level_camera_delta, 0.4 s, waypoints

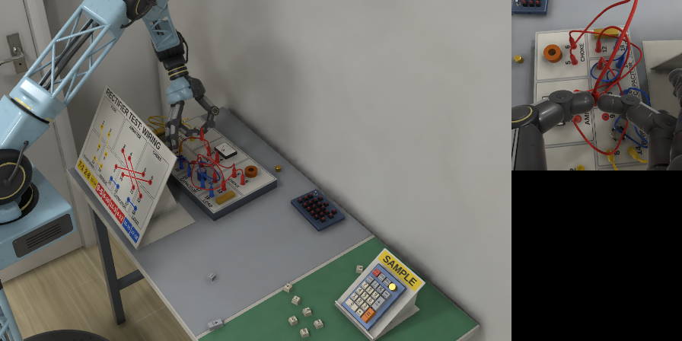R -158 1203 1561, 35 77 -54, -86 3 -52, 3, tips 0 -15 160, 30 96 176, 0 11 160, -30 95 176. Base. Camera 1358, 0 65 76, 100 -1 0

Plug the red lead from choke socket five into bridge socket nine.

R475536505471489502497t500521484i500500500m500472479r500500500
